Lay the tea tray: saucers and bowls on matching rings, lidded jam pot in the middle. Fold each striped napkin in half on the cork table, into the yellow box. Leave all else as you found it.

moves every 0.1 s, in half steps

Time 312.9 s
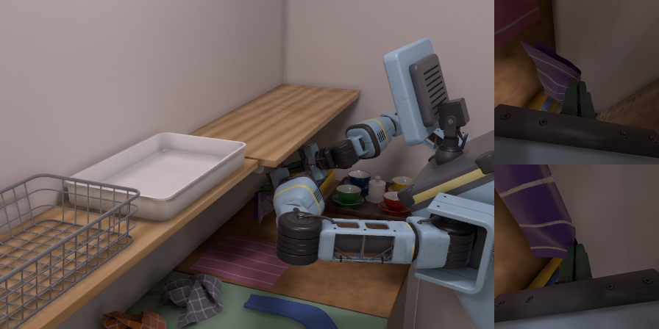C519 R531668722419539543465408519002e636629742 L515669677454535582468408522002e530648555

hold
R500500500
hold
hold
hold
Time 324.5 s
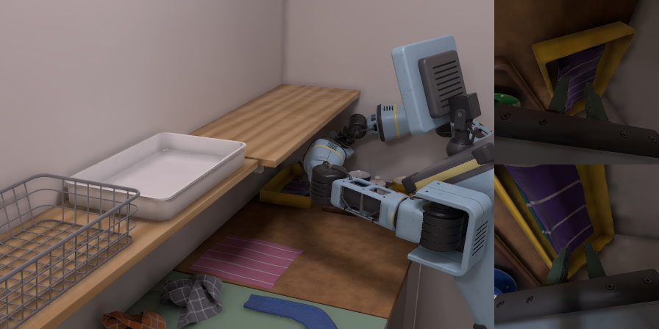C519 R569690798445577533434436540026e671635757 L550692752473574562435439546026e555650641

R494490450504494516500 L492490451505496511500
R493490446501492512500 L492490449505496509500
R496492454501494508500 L494490454505496507500
R496496470 L497494472
R498498486500498502500 L499498488
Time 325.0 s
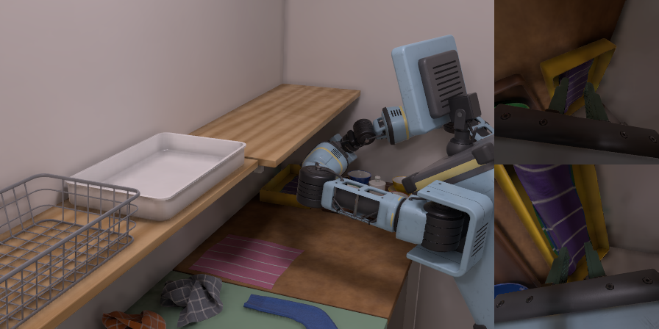C519 R568688786437570532439429535026e676632757 L549689740466569564439432540026e546648631

L500500496500500500500
hold
hold
hold
B499504505
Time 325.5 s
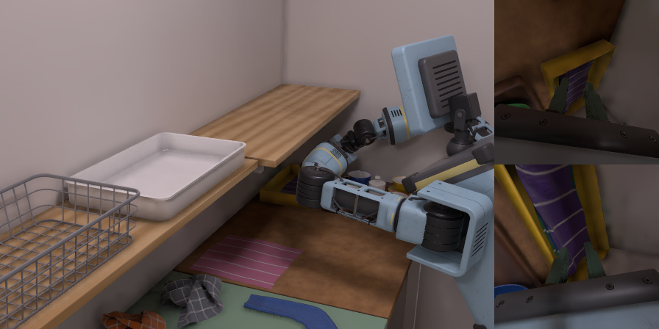C519 R568688786436570531439429535026e677632758 L549689739466569564439432540026e546647630

B498510512
B497517521
B496523528
L498500498 B494528534
B493531538
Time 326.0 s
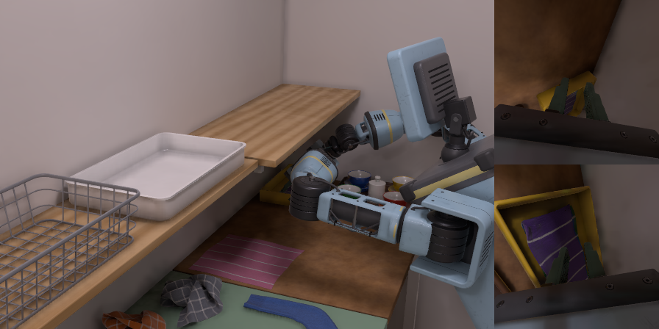C519 R546688764433570525436429528026e660632749 L532689716460569560435432534026e541648611

B493533540
B493533540
B494531538
B494527535
B495523529
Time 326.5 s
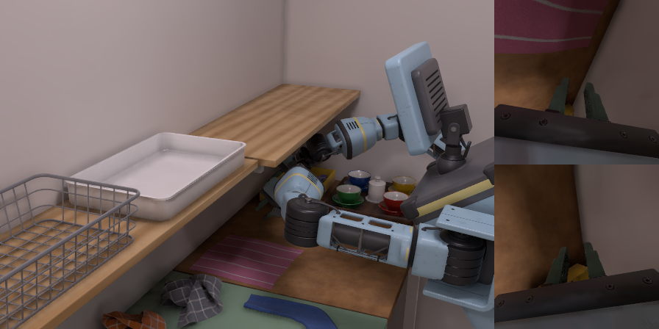C519 R518688729431570515432429519026e633632730 L511689679451569554431432524026e536648576

B496518522
B498511514
hold
hold
hold
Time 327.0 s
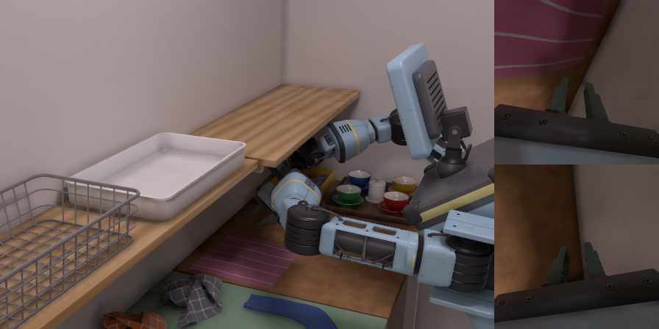C519 R513688721430570513432429517026e625632723 L508689671450569552430432522026e535648565

hold
hold
hold
hold
R500502496500500500516 L498502496500500500516
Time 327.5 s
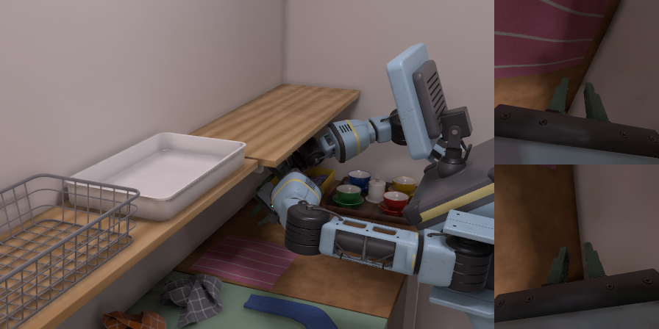C519 R513688721430570513432429517026e626632723 L508689671450569552430432522029e535648565

R501502490 L495504491
R500508472496502497500 L489508475498500498500
R498514454493504495500 L479512460496502497500
R497518442493504493500 L472516451493502495500
R498518438493504493500 L471520447493502495500
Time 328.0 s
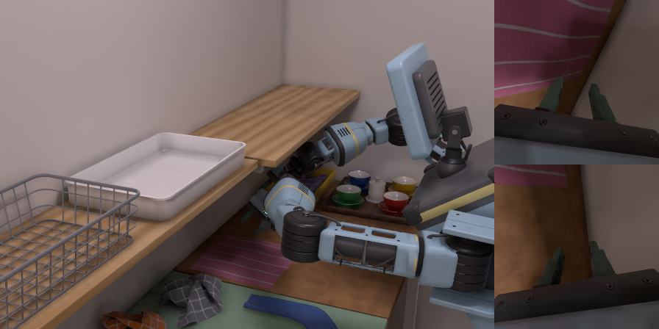C519 R513691710433574511429433521042e622632721 L503692661452572550429435525042e533648558

R500518437493504493500 L471520445493502495500
R500518437491504493500e473492479 L471518443493502495500
R498520436491504493500 L471518445494502497500
R498520436493504495500 L473520445493502495500
R500520437493504493500 L473520447493502493500
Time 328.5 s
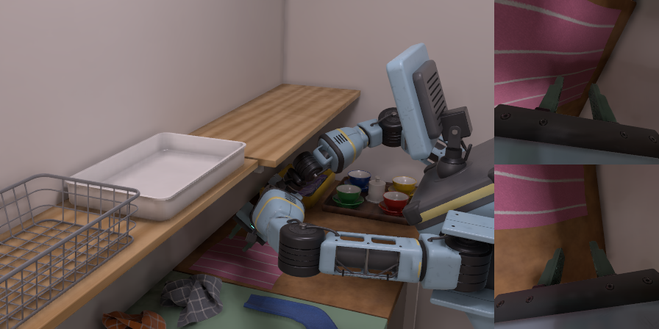C519 R512696694437578509427438528042e615631716 L495697647456576547427439530042e531650546

R501518441491504489500 L475518449491500491500e498496468
R498518450490504481500 L484516454488500485500
R498516456491502475500 L493516459485498478500
R499516460490500471500 L499516460485498474500
R499516462488500469500 L501516462484498472500
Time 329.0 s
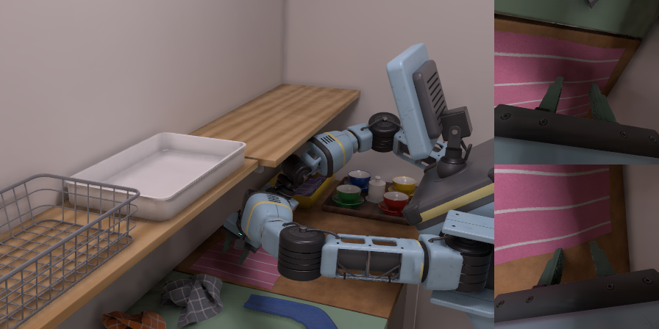C519 R512701680456590501416459536042e606633708 L492702634471589536417458536042e530650541

R500514466488502469500 L502514466482500470500
R500512470488502469500 L502512471482500470500
R501510478488502469500 L503510479482502472500
R502508486488504471500 L504508487484504472500
R501506490491504473500 L505506491485504474500
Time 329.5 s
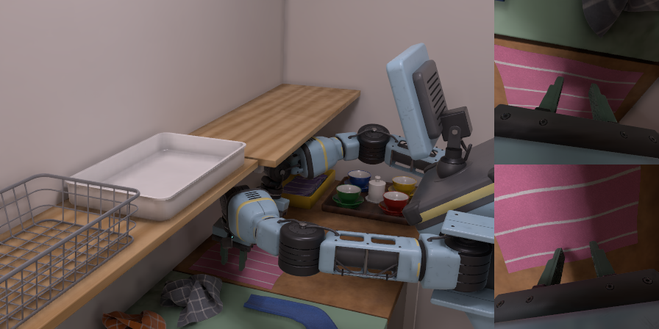C519 R512704673483598491410488541042e596639698 L492705628497598520410489542042e531651548

R501504490491504475500 L505504493485502476500
R501502492494502483500 L503502496490502485500
R502500498 L502500498495500493500
R502500500500500498500
L500500500500500500500
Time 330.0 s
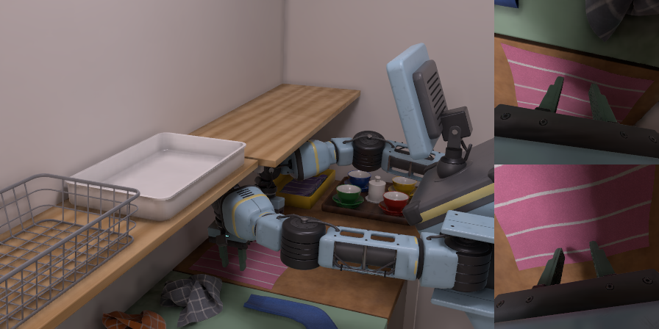C519 R513704672494599487410500543042e591642691 L493705627507599514410501543042e532651556

hold
hold
R500502500
R502504502502502500500 L498504502
R505514505504502498500 L497512504496502502500
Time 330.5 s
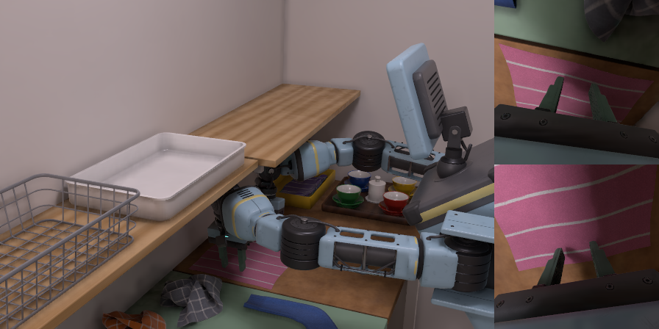C519 R513705672494599488410500543042e591642691 L492706627507599514410500543042e532651556

R505520509506502497500 L495518507494504503500
R505522507 L497518504496502502500
R504516503502502500500 L498516502
R502512502 L498514500
R500510500 L500510500
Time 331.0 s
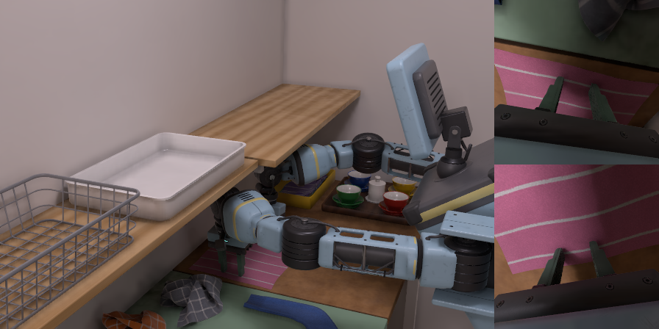C519 R514710673495599491411500545042e591644692 L491710628505599511410500544042e533653559

hold
R500506500 L500504500
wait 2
R500506500500500500495 L500504500500500498495
hold
L500504500498500500495
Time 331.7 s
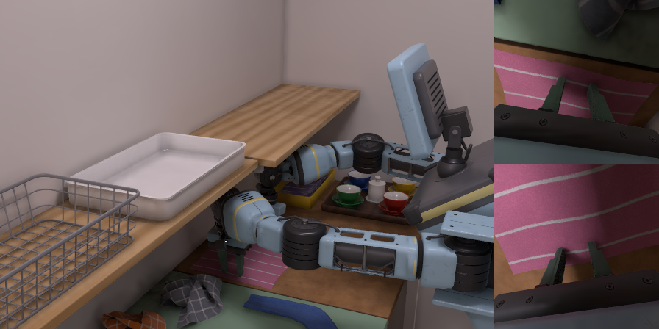C519 R514710673495599491411500545037e591644692 L491710628505599512410500544038e533653559

hold
R498504500500500500495 L500504500500500498495
hold
hold
hold
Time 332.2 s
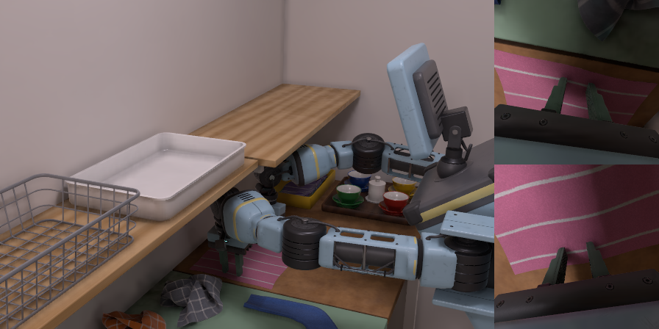C519 R514710673495599491411500545033e591644692 L491710628505599511410500544033e533653559

R500504500500500500495 L502504500500500500495
hold
hold
hold
R500504500500498500495 L500504498500500498495
